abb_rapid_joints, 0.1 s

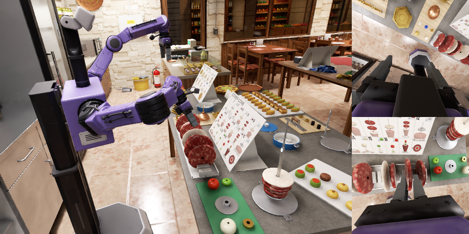R joints 120 53 68 120 45 107 37, 500 -233 226, 37 -28 -89, -16 -96 23, 19. L joints 146 11 7 45 32 -127 42, 577 318 457, 0 0 -100, 0 -100 0, 94. Torso joints 697. Base. Camera 85 -1065 693, 33 85 -42, 92 -39 -6
T_ROB_R: MoveAbsJ [120.2,52.5,67.8,120.2,45.3,107.5,37.4], vmax, fine, tool0;
T_ROB_R: g_MoveTo 18.6;
T_ROB_L: MoveAbsJ [145.6,10.7,7.5,44.5,31.6,-126.9,42.5], vmax, fine, tool0;
T_ROB_L: g_MoveTo 94.0;
Set_torso [696.6];
Set_base [0.0,0.0,0.0];

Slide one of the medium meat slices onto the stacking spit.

T_ROB_R: MoveAbsJ [114.8,51.3,74.6,120.8,51.3,103.8,48.5], vmax, fine, tool0;
T_ROB_L: MoveAbsJ [145.5,10.7,7.5,44.4,31.7,-126.9,42.5], vmax, fine, tool0;
Set_base [0.0,0.1,0.0];
